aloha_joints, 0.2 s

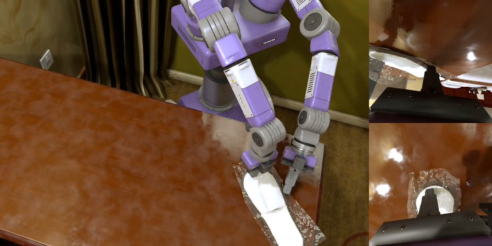R joints 10 58 2 67 -26 55 7, 579 -259 24, 0 0 -100, 2 100 0, 0. L joints -12 88 22 44 -30 20 -23, 673 -194 19, 46 -54 -70, 76 65 0, 0. Torso joints 157. Camera 930 -710 1052, -49 28 -83, 46 89 2
[-0.209, 1.531, 0.383, 0.765, -0.517, 0.347, -0.396, 0.00, 0.178, 1.006, 0.029, 1.168, -0.455, 0.959, 0.116, 0.00, 0.157]

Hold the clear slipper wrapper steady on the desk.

[-0.210, 1.540, 0.385, 0.755, -0.516, 0.355, -0.400, 0.00, 0.183, 1.021, 0.027, 1.162, -0.456, 0.949, 0.114, 0.00, 0.157]
